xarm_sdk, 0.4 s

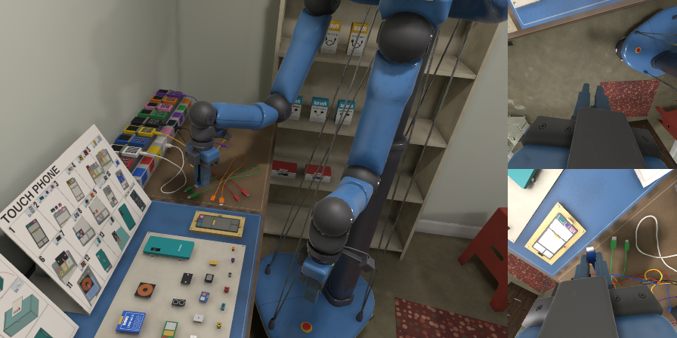R 489 -2 106, 0 0 -100, 57 -82 0, 15. L 325 468 112, 0 0 -100, -72 -70 0, 13. Base. Camera 656 936 792, -28 -78 -55, -96 28 8
right.set_servo_cartesian([488.6, -2.0, 106.4, -179.9, 0.1, 34.6])
right.set_gripper_position(133)
left.set_servo_cartesian([324.6, 468.2, 112.2, 179.9, 0.0, -45.8])
left.set_gripper_position(119)
base.move(0.0, 0.0, 0.0)

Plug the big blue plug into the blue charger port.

right.set_servo_cartesian([488.6, -1.9, 106.4, -179.9, 0.1, 34.6])
right.set_gripper_position(0)
left.set_servo_cartesian([324.5, 468.1, 112.2, 179.9, 0.0, -45.8])
base.move(0.0, 0.1, 0.0)
